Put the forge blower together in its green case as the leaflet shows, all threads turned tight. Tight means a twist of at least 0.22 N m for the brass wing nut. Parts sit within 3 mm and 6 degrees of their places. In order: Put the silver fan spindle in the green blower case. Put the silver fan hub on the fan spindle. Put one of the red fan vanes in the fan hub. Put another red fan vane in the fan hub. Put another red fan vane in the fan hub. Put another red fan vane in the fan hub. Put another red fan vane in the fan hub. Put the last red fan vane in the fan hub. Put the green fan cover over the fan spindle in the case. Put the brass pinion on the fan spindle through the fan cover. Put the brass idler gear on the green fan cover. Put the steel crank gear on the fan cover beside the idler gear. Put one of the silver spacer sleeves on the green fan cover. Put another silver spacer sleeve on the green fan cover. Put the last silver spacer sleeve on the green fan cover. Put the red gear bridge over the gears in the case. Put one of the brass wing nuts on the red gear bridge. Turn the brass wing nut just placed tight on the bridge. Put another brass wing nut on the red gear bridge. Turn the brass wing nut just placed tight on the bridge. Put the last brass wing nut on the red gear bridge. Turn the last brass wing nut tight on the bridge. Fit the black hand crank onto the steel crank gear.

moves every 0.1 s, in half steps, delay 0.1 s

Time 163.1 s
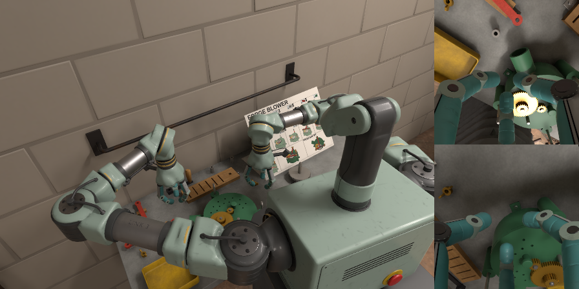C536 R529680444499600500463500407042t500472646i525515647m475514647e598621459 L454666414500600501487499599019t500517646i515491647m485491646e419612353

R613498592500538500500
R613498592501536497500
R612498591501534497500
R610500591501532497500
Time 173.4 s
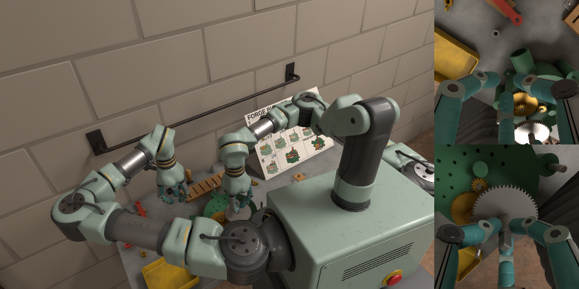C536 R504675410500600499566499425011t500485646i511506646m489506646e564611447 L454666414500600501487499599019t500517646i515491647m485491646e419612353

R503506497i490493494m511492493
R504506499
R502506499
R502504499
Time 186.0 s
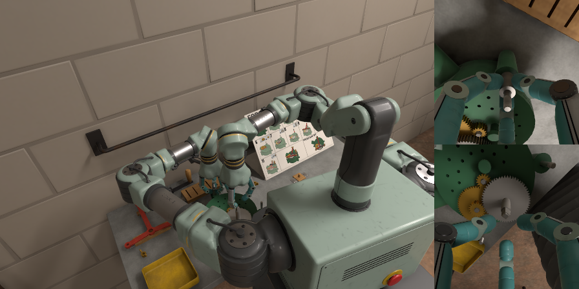C536 R504666409500600500565500424029t500477646i520511646m480511646e564605446 L482690445500600500506500600012t500515646i511494646m487493646e437625391

R515478500 Lt500495498i492504496m507504497
R530458503 Lt500498499i497501499m503501499
R554434506 Lt500501500i501500500m499500500
R576420508 L502492499t500502500i502499500m498499500
R592410511502500499500 L502478499t500503500i503498500m497498500
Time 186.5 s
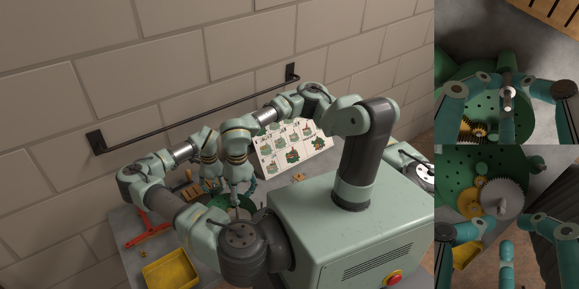C536 R508662410500600500565500424029t500477646i520511646m480511646e567602447 L482690445501600500506500600014t500516646i512494646m486492646e437625391

R600406513 L502458499t500504500i503498500m496498500
R602406512 L503434501504496501500t500505500i506496500m495497500
R600410511 L504420507507492502500i506496500
R588422508 L508430520510490505500t500503501
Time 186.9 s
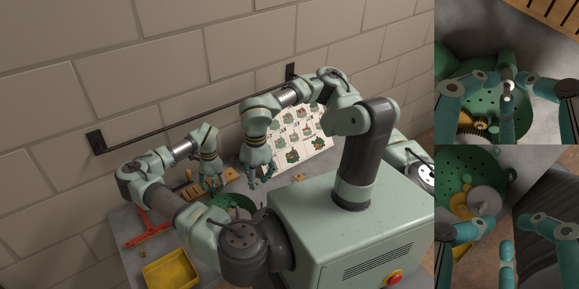C536 R522648412500600500565501424029t500477646i520511646m480511646e580592450 L482686445500600500506499600023t500521646i516491646m482490646e437623391

R576438508 L511452536510488505500i502498501m498499501
R559460507 L514486558513486508500
R544478505 L514516579516482510500
R528490502 L507538603520476510500
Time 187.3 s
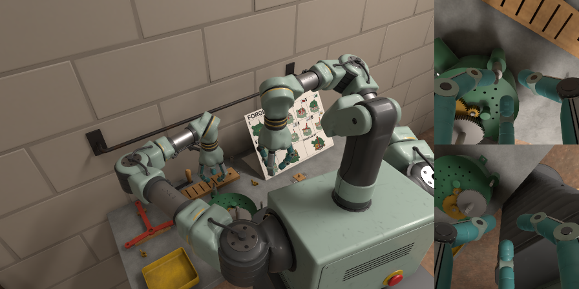C536 R534637413499600501565501424029t500477646i520511646m480511646e593585451 L483677450498600506500494600031t500524647i520488647m480488647e439618393

L497548618524472511500
L486548630531468511500
L477544633533468513500
R501498497 L472542632533470511500
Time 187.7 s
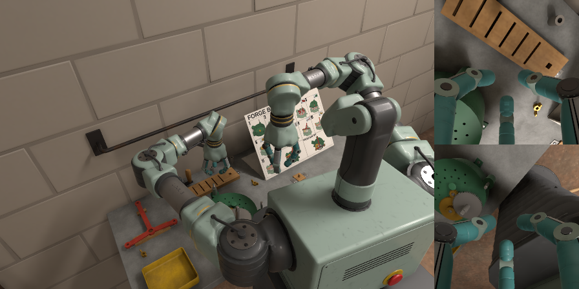C536 R538636414500600500565500424029t500477646i520511646m480511646e596585451 L483684468491598517487482598032t500524647i520488647m479488647e447622401

L469544629532472509500
L473550613528476508500
L477556593523480507500
L484556562518486505500
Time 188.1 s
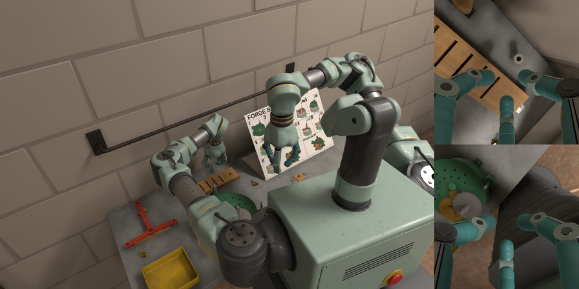C536 R538636414500600500565500424029t500477646i520511646m480511646e596585451 L479691489482594530473466590032t500524647i520488647m479488647e458629409

L490550535
L495534512
hold
hold
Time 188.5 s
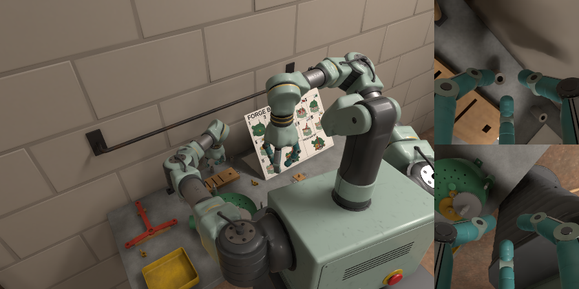C536 R538636414500600500565500424029t500477646i520511646m480511646e596585451 L477699497479591535468459586032t500524647i520488647m479488647e464636411

hold
L501498497
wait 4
R499496498 L499498496
hold
hold
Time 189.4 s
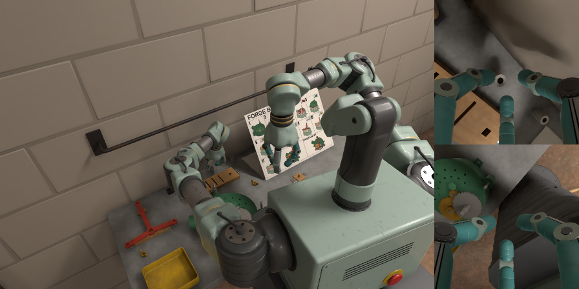C536 R538636414500600500565500424029t500477646i520511646m480511646e596585451 L477700498478591536468459585032t500524647i520488647m479488647e464637411

L501496497
R501498497
hold
L501496497
L501504497
L501514497501498502500
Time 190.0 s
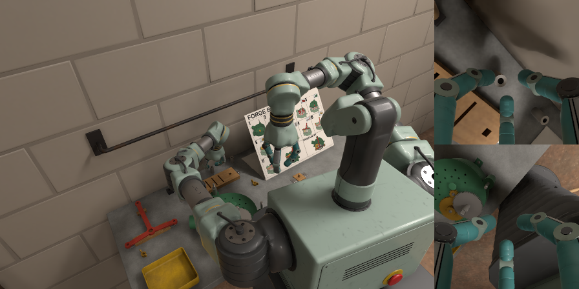C536 R537636414500600500565500424029t500477646i520511646m480511646e595585451 L476700497478591536468459585032t500524647i520488647m479488647e463637411

L501526497
L501534497
R501498497 L501536497
L501534497
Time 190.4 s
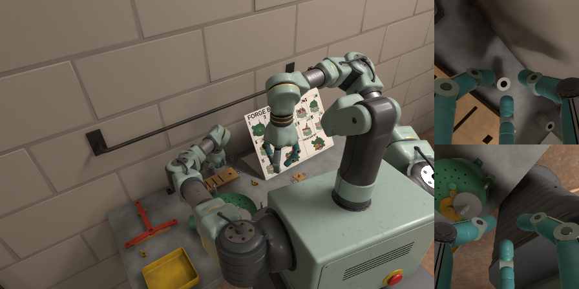C536 R538636414500600500565500424029t500477646i520511646m480511646e595585451 L476705497478591536468458585032t500524647i520488647m479488647e465639411

L501526497
L501516497
hold
hold
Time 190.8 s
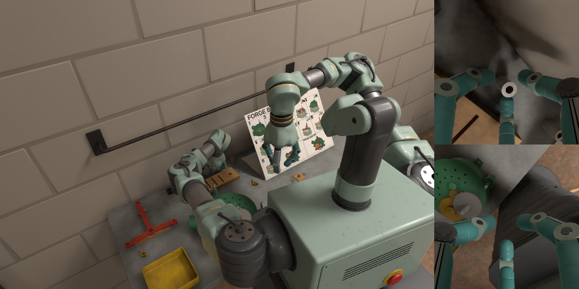C536 R537636414500600500565500424029t500477646i520511646m480511646e595585451 L476709498477591536468458585032t500524647i520488647m479488647e466642411

hold
Lt500495500i496503500m505502500
Lt500494500i495503500m505503500
Lt500494500i495503500m505503500
Lm503502499
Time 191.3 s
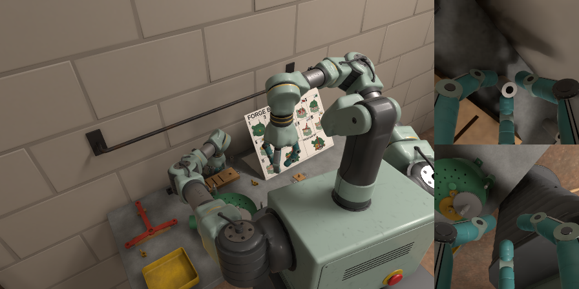C536 R537636414500600500565500424029t500477646i520511646m480511646e595585451 L476709498477591536468458585023t500519647i517490647m483490647e466642411

Lt500496498i494503497m506503497
Lt500498500i498502500m503501500
Lt500496498i496503498m505503498
Lt500493497i492505496m508505496
